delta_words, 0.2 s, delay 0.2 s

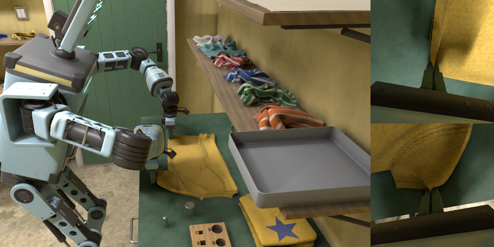R -133 785 983, 0 100 1, 11 1 -99, 2. L -74 784 1331, 0 100 -3, 4 -3 -100, 2. Base. Camera 1600, 0 47 88, 100 0 0

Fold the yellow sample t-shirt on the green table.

R left 15 up 27 near 7 tipright 1 close 2 L left 1 up 9 away 3 tipaway 2 tipleft 1 close 1 B500500500
